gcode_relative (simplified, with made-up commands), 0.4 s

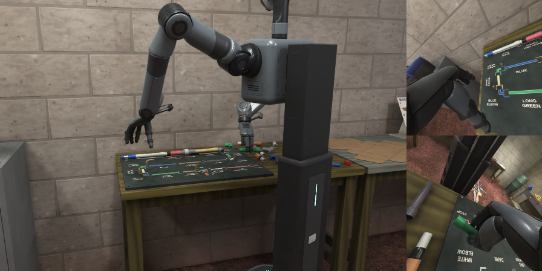R 284 -91 81, -1 -1 -100, -76 65 0, 13, tips 17 30 123, 25 59 125, 6 59 124, -14 42 57. L 385 451 180, 0 1 -100, -99 -13 0, 96, tips 17 13 122, 29 -106 123, 6 -107 125, -18 -107 121. Base. Camera -882 1126 543, 76 -60 -23, -62 -78 0

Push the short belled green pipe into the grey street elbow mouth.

T1 G91 G1 X22.4 Y43.7 Z-23.1 A-0.1 B-0.1 C-15.0 S0.0
